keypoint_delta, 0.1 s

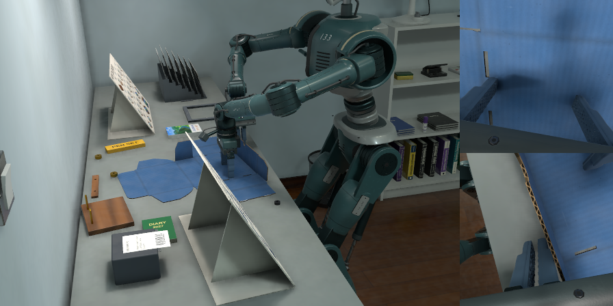R 14 753 1797, 5 98 -18, -97 1 -24, 6. L -39 771 1637, -1 100 0, -22 0 98, 100. Base. Camera 786, -2 40 92, 100 4 0

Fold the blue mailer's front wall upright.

R499500501504500500496500498 L503513502505500497500499505 B500500500
